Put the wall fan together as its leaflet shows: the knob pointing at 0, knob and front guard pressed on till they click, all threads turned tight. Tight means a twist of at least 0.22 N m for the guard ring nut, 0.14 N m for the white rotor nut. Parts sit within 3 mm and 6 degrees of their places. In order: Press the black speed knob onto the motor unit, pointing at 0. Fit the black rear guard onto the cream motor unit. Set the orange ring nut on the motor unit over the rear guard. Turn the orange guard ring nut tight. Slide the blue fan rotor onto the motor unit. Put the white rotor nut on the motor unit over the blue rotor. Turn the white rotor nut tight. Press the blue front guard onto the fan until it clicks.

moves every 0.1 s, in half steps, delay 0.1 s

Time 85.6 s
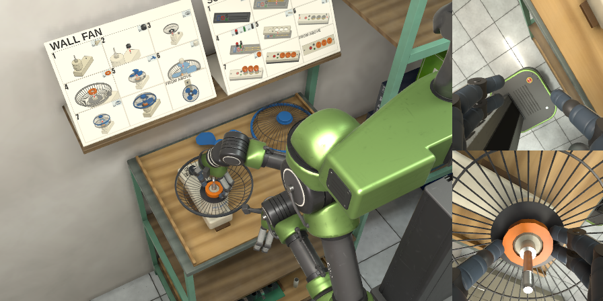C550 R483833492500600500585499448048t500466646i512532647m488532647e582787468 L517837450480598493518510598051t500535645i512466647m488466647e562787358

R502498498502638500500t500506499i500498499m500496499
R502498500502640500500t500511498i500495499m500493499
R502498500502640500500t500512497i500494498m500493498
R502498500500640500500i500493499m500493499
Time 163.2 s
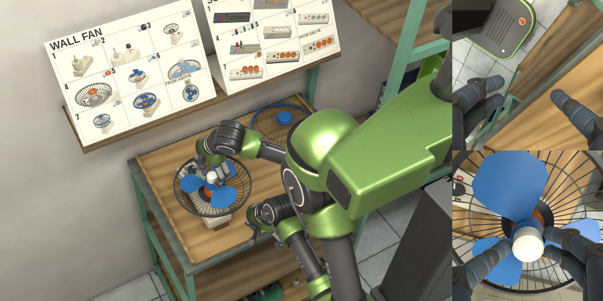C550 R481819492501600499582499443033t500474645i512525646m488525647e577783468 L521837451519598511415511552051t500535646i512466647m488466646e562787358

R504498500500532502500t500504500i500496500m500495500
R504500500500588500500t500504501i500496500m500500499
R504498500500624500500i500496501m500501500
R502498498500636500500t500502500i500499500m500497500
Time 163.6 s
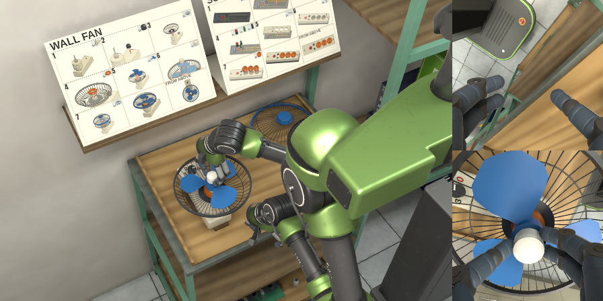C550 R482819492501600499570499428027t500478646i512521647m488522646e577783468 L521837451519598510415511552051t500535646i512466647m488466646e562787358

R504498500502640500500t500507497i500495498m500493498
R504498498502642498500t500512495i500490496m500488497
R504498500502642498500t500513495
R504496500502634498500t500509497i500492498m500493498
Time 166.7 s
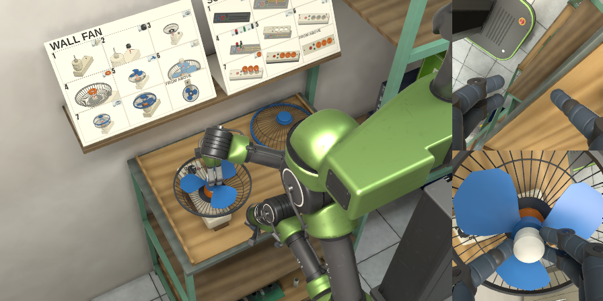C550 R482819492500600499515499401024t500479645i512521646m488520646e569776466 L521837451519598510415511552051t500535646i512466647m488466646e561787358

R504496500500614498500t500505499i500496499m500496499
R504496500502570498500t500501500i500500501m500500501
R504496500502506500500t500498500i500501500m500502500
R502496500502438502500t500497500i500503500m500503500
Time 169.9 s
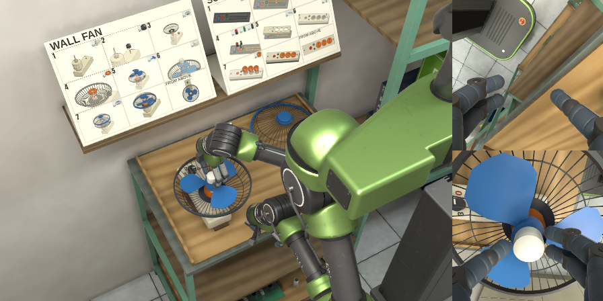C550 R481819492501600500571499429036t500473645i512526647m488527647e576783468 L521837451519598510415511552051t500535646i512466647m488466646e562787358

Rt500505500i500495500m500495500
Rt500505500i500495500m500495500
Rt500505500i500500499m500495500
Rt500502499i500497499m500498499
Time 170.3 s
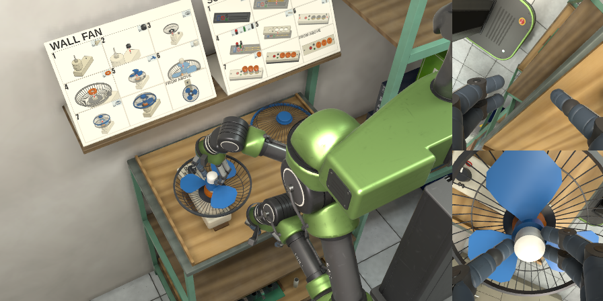C550 R481819492500600501589500454027t500478646i512523647m488521647e579785469 L521837451519598511415511552051t500535646i512466647m488466646e562787358

Rt500507498i500493498m500495498
Rt500511496i500488497m500491497
R504498500498524500500t500509497i500490498m500493498
R504498500498568500500t500509497m500492498
R504498500500610500500
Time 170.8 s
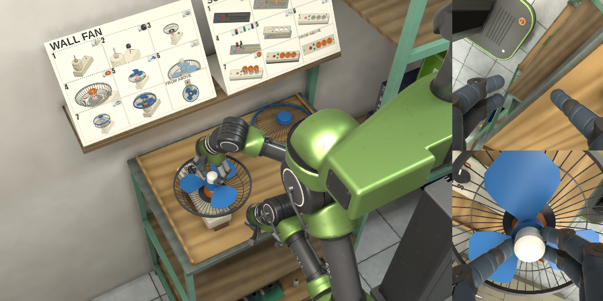C550 R481819492500600500585500448024t500479645i512522647m488520646e579785469 L521837451519598510415511552051t500535646i512466647m488466646e562787358

R504498500500634500500m500493498
R504498500502640500500
R504498500502640502500
R504498500502640502500
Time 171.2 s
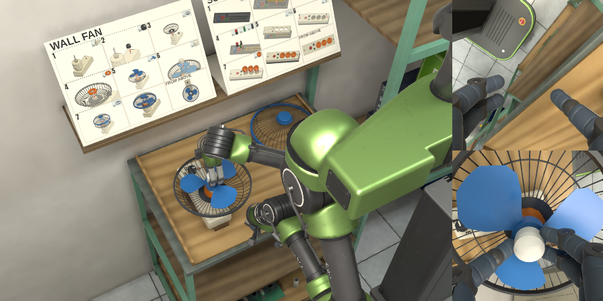C550 R482819492500600499525499403024t500479645i512521647m488520646e572779466 L521837451519598511415511552051t500535646i512466647m488466646e562787358

R506498500500640502500t500511496i500490497m500492498
R506498500500614500500t500506498i500495499m500496499
R504498500500570498500t500499500i500500501m500500501
R502498500500504498500t500498500i500501500m500501500
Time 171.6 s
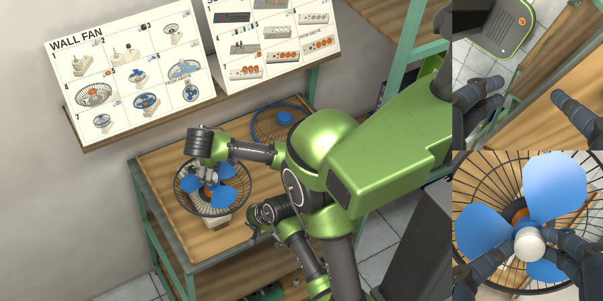C550 R482819492499600500451500413025t500479645i512522647m488520647e560766467 L521837451519598510415511552051t500535646i512466647m488466646e561787358

R502498500498438500500t500497500i500503500m500503500
R502498498500390502500t500496500i500504499m500504499
R504498498500368502500t500494500i500506499m500507499
R502498498502362502500i500504499m500506500
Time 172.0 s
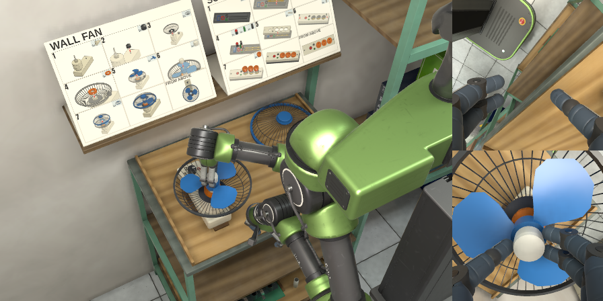C550 R482819492500600498475499403030t500476645i512525647m488523647e563769467 L521837451519598511415511552051t500535646i512466647m488466646e561787357

R502498500502360502500t500496500
R500500500502360502500t500503500i500497500m500498500
R502498500502360502500t500508498i500493499m500493499
R502498498502386502500t500505500i500496500m500495500
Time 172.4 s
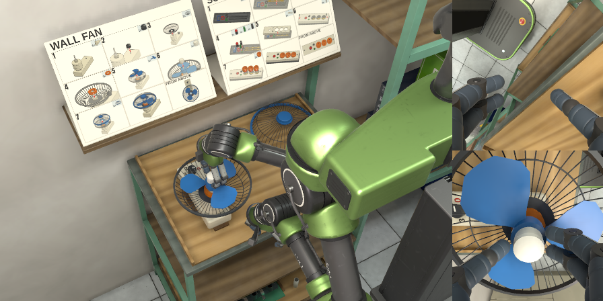C550 R482819492501600499554499416039t500471645i512528646m488528647e574781467 L521837451519598511415511552051t500535646i512466647m488466646e562787358

R502498500502430502500t500504500i500496500m500496500
R504498500500496502500t500497501i500496501m500496501
R504498500500562500500m500496500
R504498500498610500500t500499500i500499500m500501500
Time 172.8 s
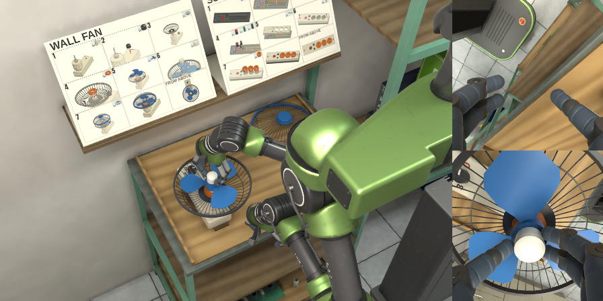C550 R481819492500600499585500448029t500476645i512523647m488522647e579785469 L521837451519598510415511552051t500535646i512466647m488466646e562787358

R502498500500634500500t500506499i500497499m500497499
R502498500500640500500t500512497i500494498m500493498
R504498500502640498500t500515496i500491497m500489497
R504498500502640498500t500512496i500491497
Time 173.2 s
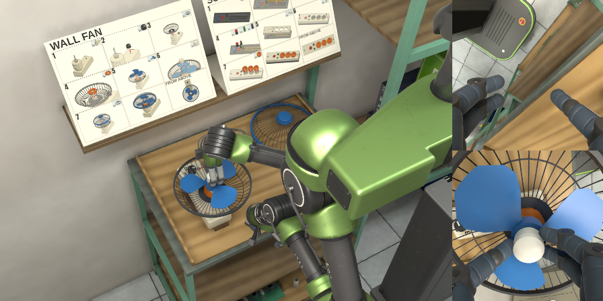C550 R482819492500600498525498403025t500479645i512520646m488521646e572779467 L521837451519598511415511552051t500535646i512466647m488466646e562787358

R504496500502640498500t500513496i500490497m500489497
R504496500502616498500t500506498i500495498m500494498
R504496500500572498500t500499500i500500501m500501500
R504496500500506500500t500498500i500502500m500502500
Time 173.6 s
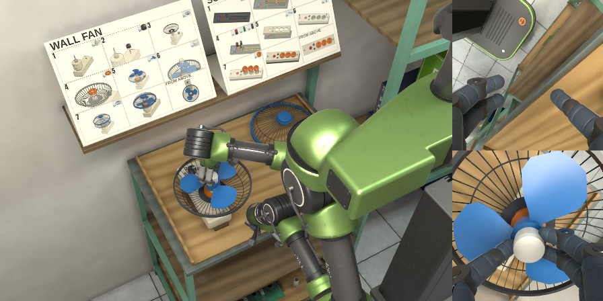C550 R482819492499600499457499410024t500479645i512520646m488520646e560765467 L521837451519598510415511552051t500535646i512466647m488466646e562787358

R502498500500438500500t500497500i500503500m500503500
R502498500500390500500t500496500i500504500m500504500
R504498498500366500500t500494500i500506500m500506500
R504498498502360500500t500494500
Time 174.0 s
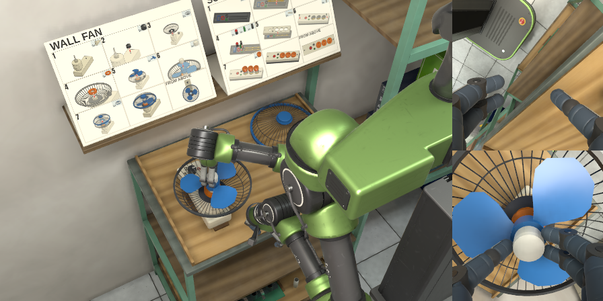C550 R481819492500600499484499401032t500475645i512524647m488524647e563769467 L521837451519598510415511552051t500535646i512466647m488466646e561787358

R502498498502360502500t500497500
R502498500502360502500t500502500i500497500m500497500
R502498500502362502500t500508499i500492499m500493499
R502498500502386502500t500504501i500495500m500495500
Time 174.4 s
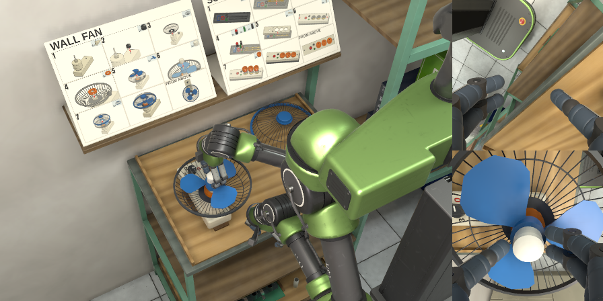C550 R481819492501600499563499422037t500472645i512527647m488526647e574781467 L521837451519598511415511552051t500535646i512466647m488466646e562787358

R502498500502430502500t500504501i500495500m500495500
Rt500503501i500501500m500496500
Rt500505500i500501500m500501500
Rt500506500i500501500m500501500
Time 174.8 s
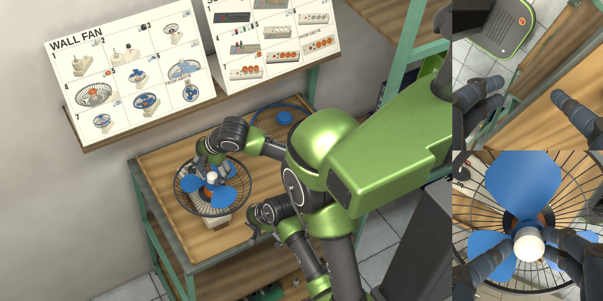C550 R481819492500600500589500454028t500477646i512523647m488522647e579785469 L521837451519598510415511552051t500535646i512466647m488466646e562787358

Rt500503499i500497499m500497499
Rt500507497i500493498m500491498
Rt500509496i500491497m500489497
Ri500492498
R504498500500508500500
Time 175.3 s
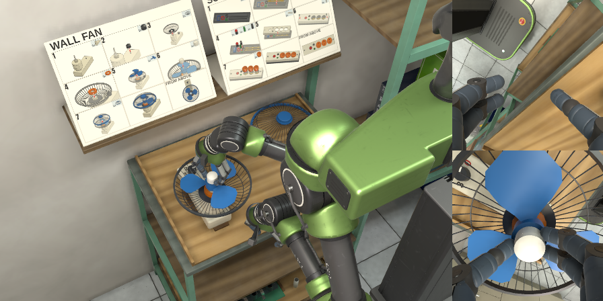C550 R481819492500600500589500454025t500479645i512522646m488522646e579785469 L521837451519598510415511552051t500535646i512466647m488466646e562787358

R504498500500546500500m500492498
R504498500498590500500
R504498502500624500500
R504498500500636500500
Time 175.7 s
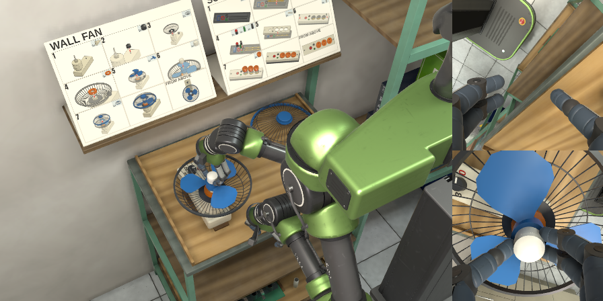C550 R481819492500600499576499435024t500479645i512521646m488521646e577784468 L521837451519598510415511552051t500535646i512466647m488466646e562787358

R504498500502640500500
R504498500500640500500
R504498500500640500500
R506496500500632498500t500507498i500495499m500494498
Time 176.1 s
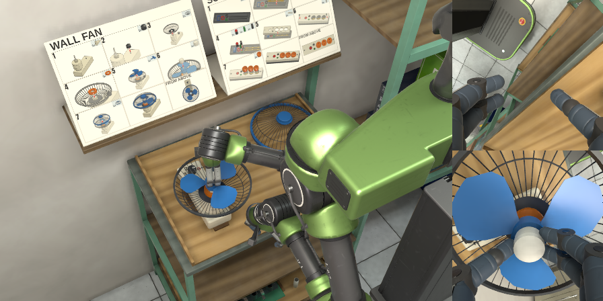C550 R482819492500600499505499400024t500479645i512521646m488521646e568775466 L521837451519598510415511552051t500535646i512466647m488466646e561787358

R506496500502594498500t500502500i500498500m500498500
R504496500502542498500t500499500i500501500m500501500
R504496500500470500500t500498500i500502500m500502500
R502496498500412502500t500497500i500503500m500503500
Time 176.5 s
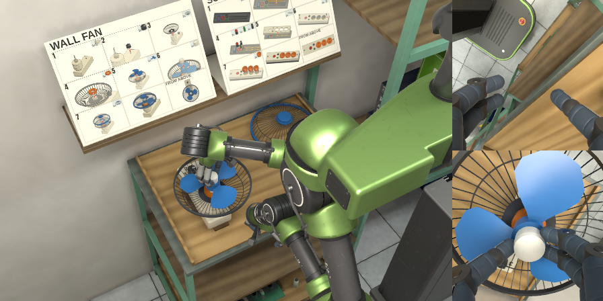C550 R482819492500600500447500415026t500479645i512522646m488522647e558763468 L521837451519598510415511552051t500535646i512466647m488466646e561787358

R502498498500374502500t500496500i500504500m500504500
R502498498502362502500t500493500i500505500m500505500
R502498500502360500500
R502498500502360500500t500500501i500499500m500499500
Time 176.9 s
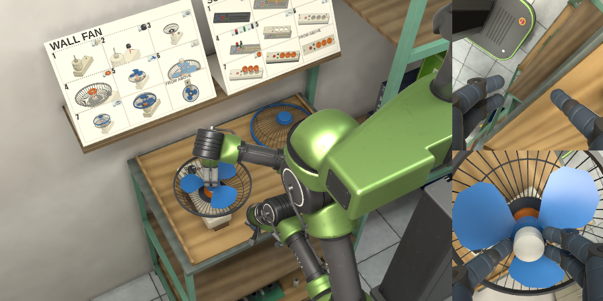C550 R482819492500600499505499400035t500474645i512526647m488526647e568774466 L522837451519598510415511552051t500535646i512466647m488466646e561787357

R502498500502360502500t500503500
R502498500502368502500t500504500i500496500m500496500
R502498500502408502500t500506500i500495500m500495500
R502498500500460502500i500495500m500495500
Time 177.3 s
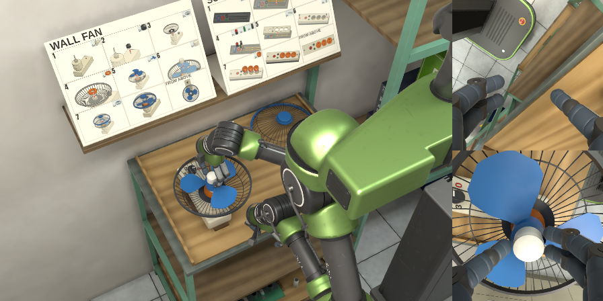C550 R481819492501600499577499436034t500474646i512525646m488525647e577784468 L521837451519598511415511552051t500535646i512466647m488466646e562787358

R502498500500532502500t500505500i500495500m500495500
R504500500498588500500t500506500i500495500m500500499
R504498500500624500500t500504499i500498500m500496499
R502498500500638500500t500509496i500496498m500492497
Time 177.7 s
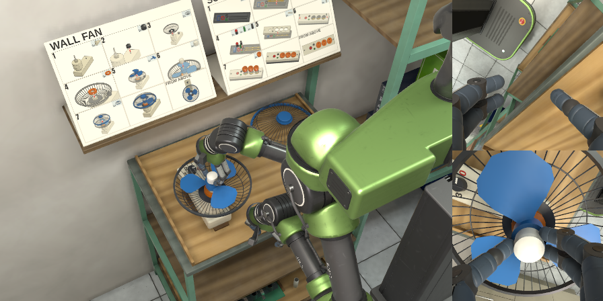C550 R482819492500600499576499435026t500478646i512521647m488523647e577784468 L521837451519598510415511552051t500535646i512466647m488466646e562787358

R504498500502640500500t500513494i500491496m500488496
R504498498502642500500t500514494i500490496m500488496
R504496498500640498500t500513495i500490497m500488497
R504496498500634498500t500510497i500493498m500491498
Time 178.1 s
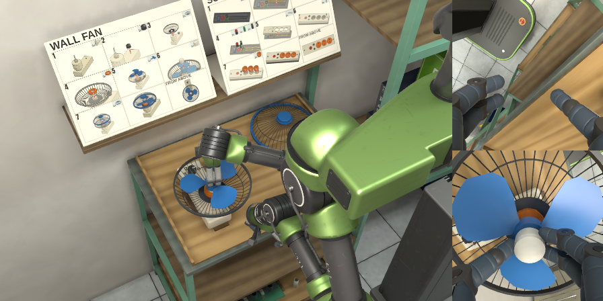C550 R482819492500600499505499400024t500480645i512520646m488521646e568775466 L521837451519598510415511552051t500535646i512466647m488466646e562787358

R504494500502596498500t500503499i500498499m500497499
R504496500502544498500t500499500i500501500m500501500
R502496500500470500500t500498500i500502500m500502500
R502496500500412500500t500497500i500503500m500503500
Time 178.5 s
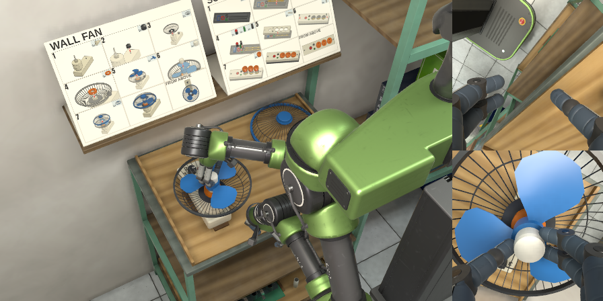C550 R482819492500600500447500415026t500479645i512521646m488522646e559763468 L521837451519598510415511552051t500535646i512466647m488466646e562787358

R502498500500376500500t500496500i500504500m500505500
R504498500502364500500t500494500i500506500
R502498500502360500500t500494500
R502498498502360502500t500499500i500500501m500498500
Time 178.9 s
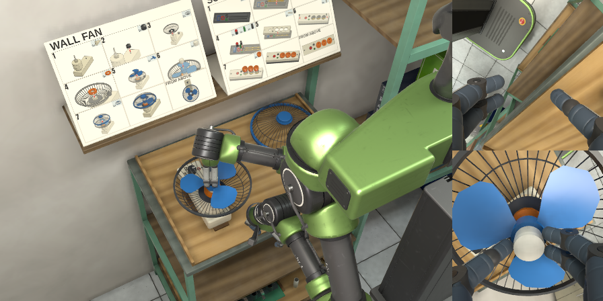C550 R482819492500600498505498400035t500474645i512525646m488526646e567774466 L521837451519598510415511552051t500535646i512466647m488466646e561787358

R502498498502360502500t500502500m500498500
R502498500502368502500t500504500i500497500m500496500
R502498500502408502500t500504500i500495500m500495500
R502498502500452502500t500504500i500494500
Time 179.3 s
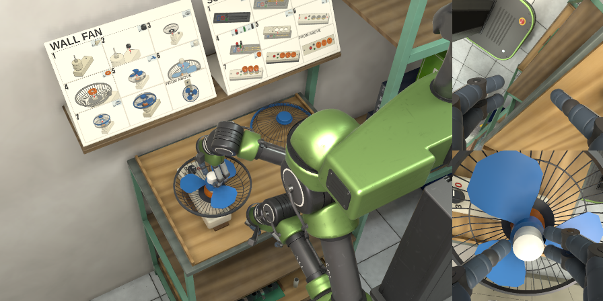C550 R481819492501600499577499436035t500473645i512526647m488525646e577783468 L521837451519598511415511552051t500535646i512466647m488466646e562787358

Rt500504500m500495500
Rt500504500i500498500m500501500
Rt500504501i500500499m500501500
Rt500502499i500496499m500497499
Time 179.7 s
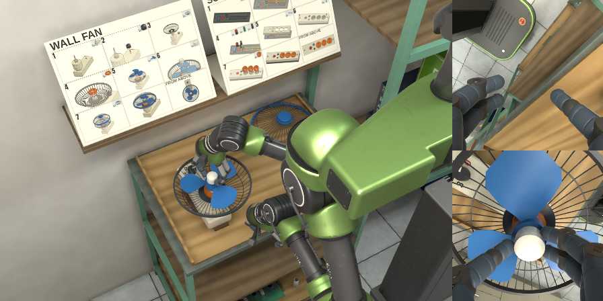C550 R481819492500600499589500454028t500477645i512522647m488522647e579785469 L521837451519598511415511552051t500535646i512466647m488466646e562787358

Rt500506498i500492498m500491498
R504500498500508500500t500508496i500489497m500489497
R504498500500546500500t500509496
R504498500500590500500t500510496i500490497m500490497
R504498502500624500500
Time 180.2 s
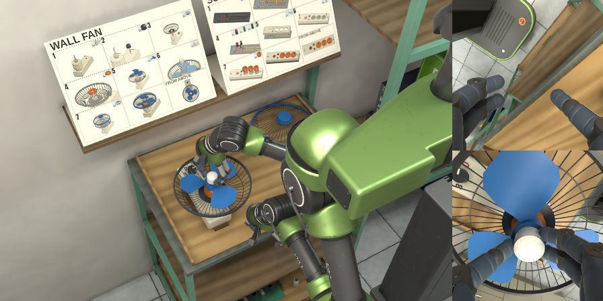C550 R481819492500600499585499448025t500479645i512520646m488521646e578784469 L521837451519598510415511552051t500535646i512466647m488466646e562787358

R504498500502636500500i500492498
R504496502502640500500t500508497i500493498m500493498
R506496500502640500500t500508498
R506496500500640500500
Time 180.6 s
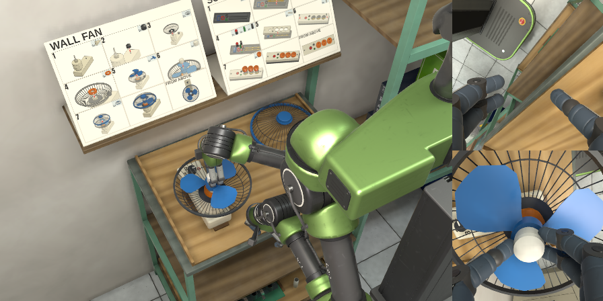C550 R482819492500600498536498407024t500479644i512520646m488521646e571778466 L521837451519598511415511552051t500535646i512466647m488466646e562787358

R506496500502632500500t500506499i500495499m500495499
R506496500502594498500t500502500i500498500m500498500
R504498500502542498500t500499500i500501500m500501500
R504498500502470500500t500498500i500502500m500502500
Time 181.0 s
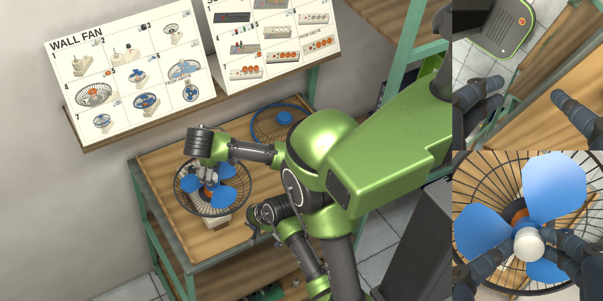C550 R482819492500600499451499413025t500478645i512521647m488521647e560764467 L521837451519598510415511552051t500535646i512466647m488466646e561787358

R502498500500412500500t500497499i500503499m500503499
R502498498502376500500t500496500i500504500m500504500
R502498498502362500500t500494500i500506500m500505500
R502500498502360500500
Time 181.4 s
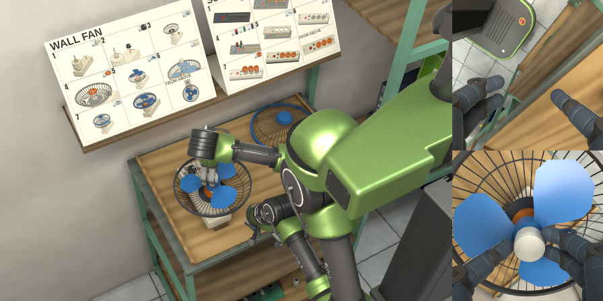C550 R482819492500600499484499401031t500475645i512524646m488524646e564771466 L521837451519598510415511552051t500535646i512466647m488466646e561787357

R502500498502360500500t500500501i500499500m500499500
R502498500502360500500t500505499i500495499m500495499
R502498500502368502500t500502500i500497500m500497500
R502498500500406502500t500505500i500495500m500496500
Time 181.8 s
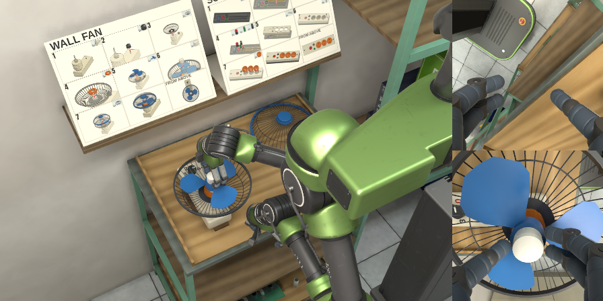C550 R482819492501600500563499422035t500473645i512526647m488526646e575782467 L521837451519598511415511552051t500535646i512466647m488466646e562787358

R502498500500460502500m500496501
R502498500500532500500i500495500
R504500500500588500500t500504500i500495500m500501500
R504498500500624500500t500501500i500499500m500498499
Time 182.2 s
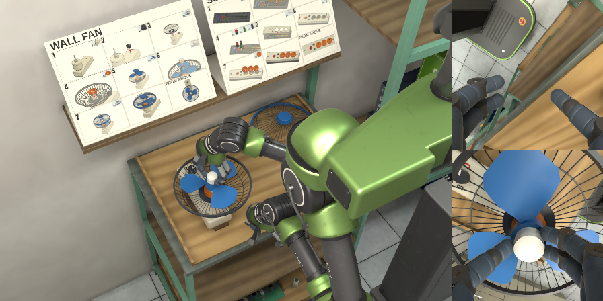C550 R481819492500600500585500448028t500477645i512521647m488523647e579784469 L521837451519598510415511552051t500535646i512466647m488466646e562787358

R502496500500638502500t500506498i500497499m500494498
R504496500502642502500t500511496i500493497m500490497
R504496500502642500500t500514495i500490497m500489497
R504496500502642500500
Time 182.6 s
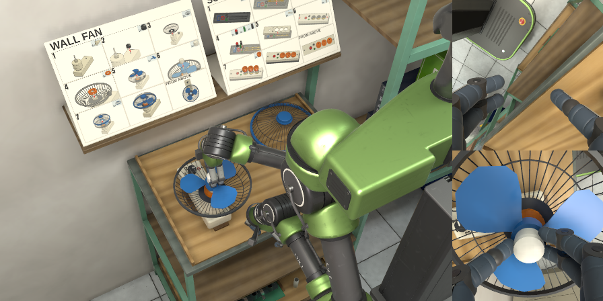C550 R482820492500600499526499403025t500479645i512520646m488521646e571778466 L521837451519598510415511552051t500535646i512466647m488466646e562787358

R504496500502634500500i500490497m500490497
R504494500502596500500
hold
hold
